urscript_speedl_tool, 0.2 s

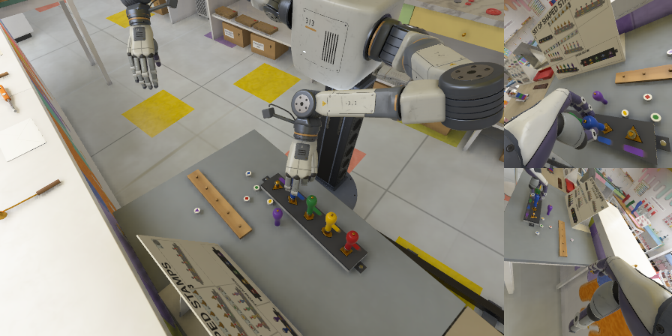R -327 525 827, 0 100 0, 7 0 -100, 96, tips 15 -12 123, 21 106 124, 4 106 125, -13 107 122, -28 104 102. L 81 675 495, 1 100 1, 23 -1 97, 20, tips 16 -28 124, 24 -62 126, 6 -64 125, -10 -43 56, -22 -41 51. Base. Camera 1638, -4 77 63, 100 5 0

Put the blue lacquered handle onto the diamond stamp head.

speedl(in_tool([0.000, 0.000, 0.000, 0.00, 0.00, 0.00]), a=5) # right
rq_move(0) # right
set_thumb([0.000, 0.000, 0.000]) # right
set_index([0.000, 0.000, 0.000]) # right
set_middle([0.000, 0.000, 0.000]) # right
set_ring([0.000, 0.000, 0.000]) # right
set_little([0.000, 0.000, 0.000]) # right
speedl(in_tool([0.005, 0.004, 0.000, -0.03, -0.05, 1.98]), a=5) # left
rq_move(242) # left
set_thumb([0.000, 0.000, 0.000]) # left
set_index([0.000, 0.000, 0.000]) # left
set_middle([0.000, 0.000, 0.000]) # left
set_ring([0.000, 0.000, 0.000]) # left
set_little([0.000, 0.000, 0.000]) # left
set_base([0.000, 0.000, 0.00])
